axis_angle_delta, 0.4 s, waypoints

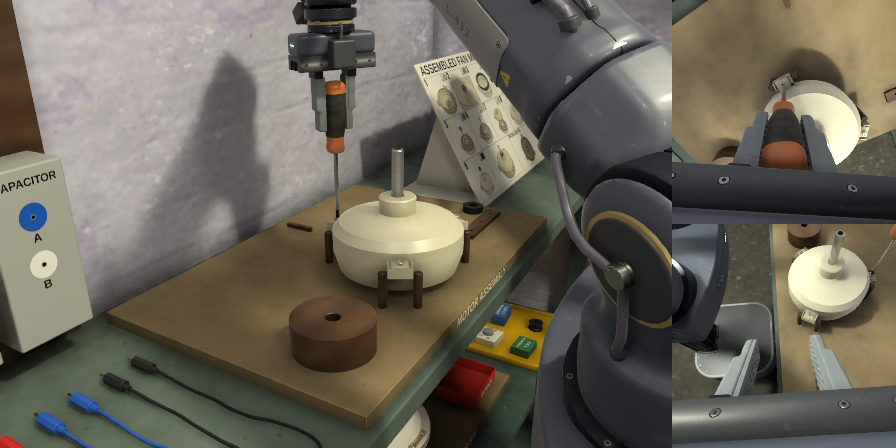R 330 -342 277, 1 70 -71, 100 0 1, 46. L 540 -123 229, 0 0 -100, -55 -83 0, 29. Base. Camera 60 577 405, 53 -77 -37, -83 -56 -3

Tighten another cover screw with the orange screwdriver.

right position: 0.0 0.0 0.0; rotation: 0.20 -0.98 -0.05 0.1
left position: -0.2 -0.1 -0.4; rotation: 0.00 0.00 -1.00 51.9; gripper: 0.0
base: 0.0 0.0 0.0
